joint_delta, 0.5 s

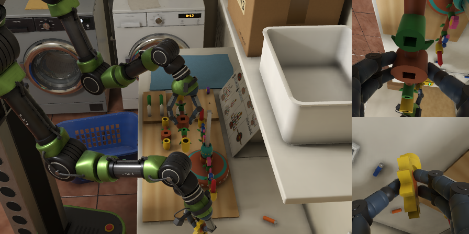R joints 7 19 89 -12 -68 -148, 653 -298 172, 9 13 -99, -82 58 0, 11, tips 0 -15 145, 12 12 146, -12 14 146. L joints -15 12 118 4 -86 -141, 546 21 296, 3 -47 -88, 98 19 -7, 31, tips 0 24 145, 12 -24 146, -12 -24 146. Torso joints 785. Base. Camera 707 -1022 1233, -13 74 -66, 99 17 0

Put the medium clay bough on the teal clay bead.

R500499503500499500489t500520492i500484493m500480490 L574637404552451449485t500480493i500516495m500516495 B500500500
